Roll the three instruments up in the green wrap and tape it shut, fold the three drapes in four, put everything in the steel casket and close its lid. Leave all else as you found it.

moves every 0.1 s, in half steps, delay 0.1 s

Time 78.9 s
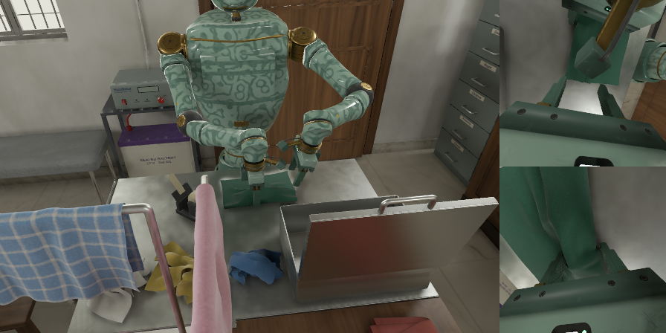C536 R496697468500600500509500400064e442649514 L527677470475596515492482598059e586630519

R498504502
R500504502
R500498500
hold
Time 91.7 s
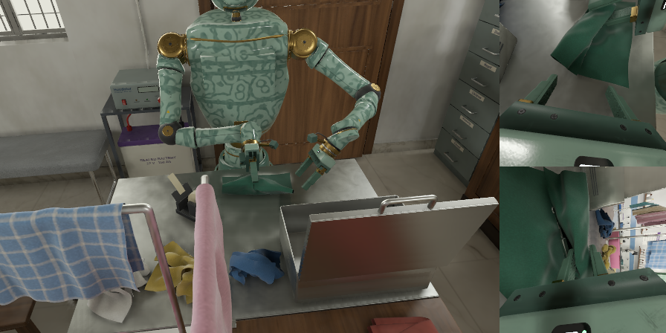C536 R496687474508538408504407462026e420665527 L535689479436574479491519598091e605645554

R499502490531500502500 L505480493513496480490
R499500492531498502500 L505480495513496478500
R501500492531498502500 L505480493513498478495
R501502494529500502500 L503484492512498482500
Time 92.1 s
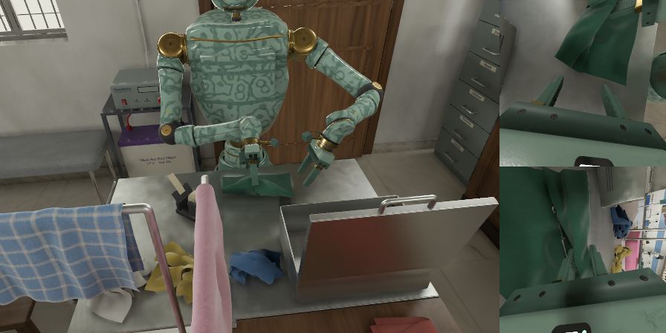C536 R496688471508560421506420440026e421663525 L536684478451586486490510599065e604641546

R501504494529500504500e514488488 L499486490508498487495
R499506494527500504500 L496486488506500487500
R499504494527500502500 L498486488506500487495
R499504496529500502500 L496486488508500487500
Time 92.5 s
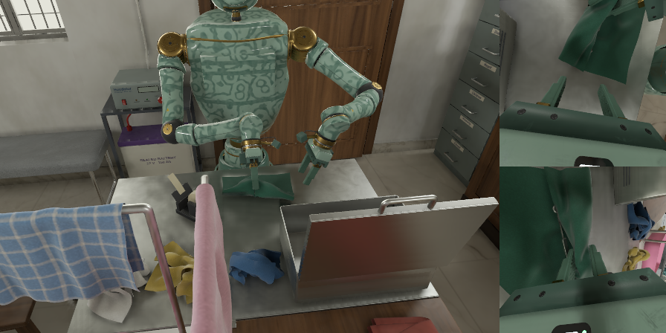C536 R496690470506576435507435424026e424661522 L536681475461592492490505599055e601638538

R499504494529500502500 L498486488508500487495
R499504494529500502500 L496486488506500487500
R499504496527500504500 L498486488506500487500
R499508496527500504500 L499490494
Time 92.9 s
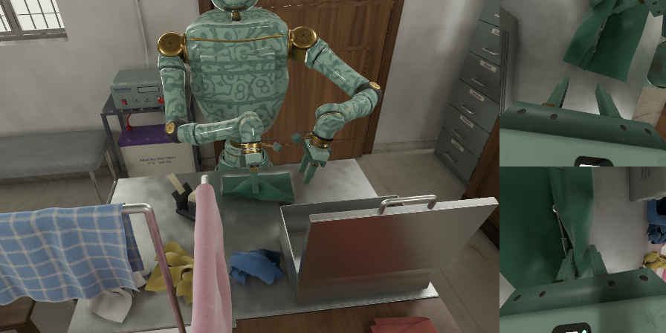C536 R496691468505588454508453412026e428659520 L535679472470595497491500600050e597635531

R501510496529500504500
R501510494529500504500
R499508494527500504500
R499508494527500502500
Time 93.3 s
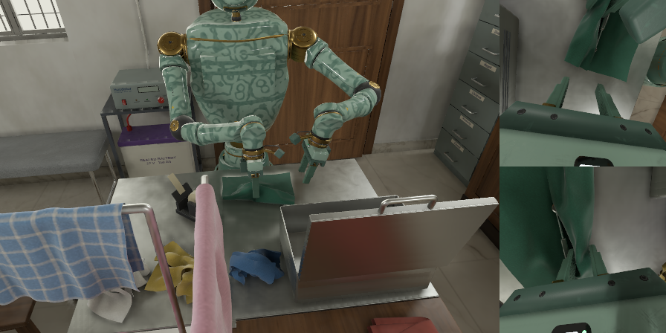C536 R497693467502597474509474404026e434655518 L536678472473596498491499600050e596634529

R499508494529500502500
R499508496529500504500
R499508496525500502500
R500506498514500502500
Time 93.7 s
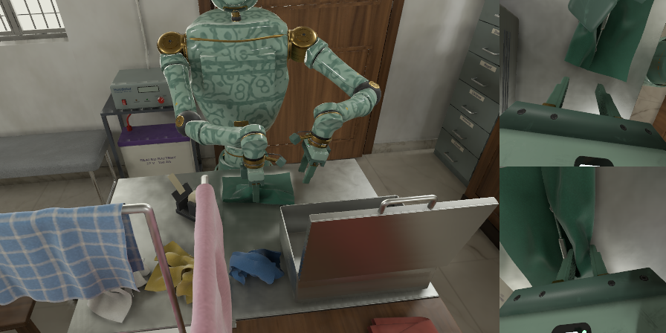C536 R496695466500600495509495401025e440649515 L536678472473596498491499600050e596634529

hold
R500500500500500500500
hold
hold
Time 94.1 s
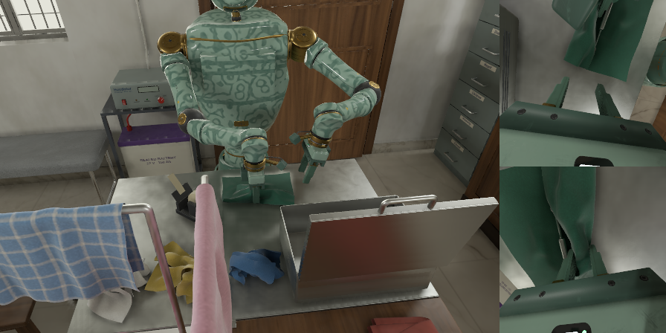C536 R496695465500600500509500400025e443647514 L536678472472596498491499600050e596634529

hold
hold
hold
R500504500
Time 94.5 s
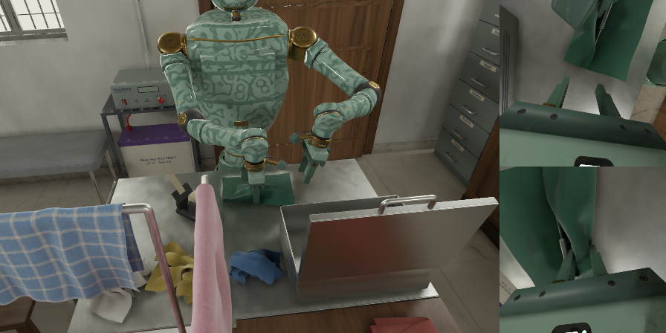C536 R497695465500600500509500400025e443647513 L536678472472596498491499600050e596634529

R500506500
R500498500
R498498500
hold
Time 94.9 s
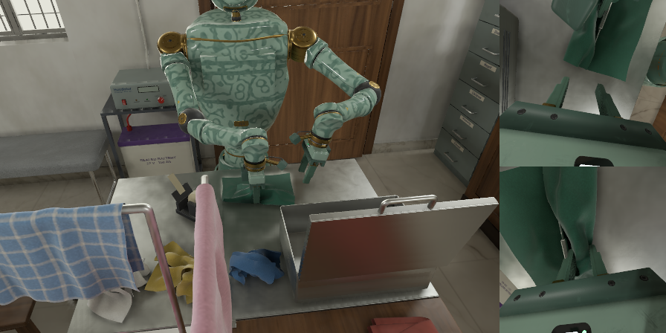C536 R497695465500600500509500400025e443647514 L536678472472596498491499600050e596634529

hold
hold
R500500500
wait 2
R500500500500500500510
hold
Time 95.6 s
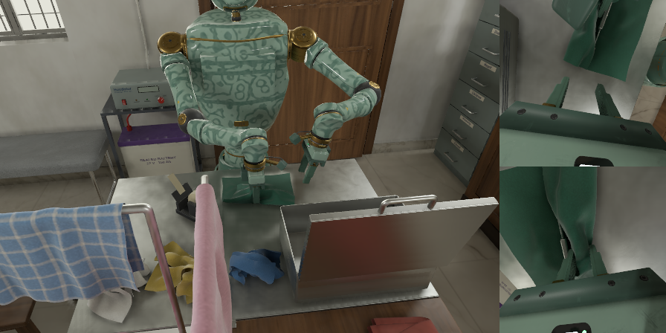C536 R497695465500600500509500400025e443647514 L536678472472596498491499600050e596634529

R500500500500500498508
hold
R498496502500500500500
R498488502
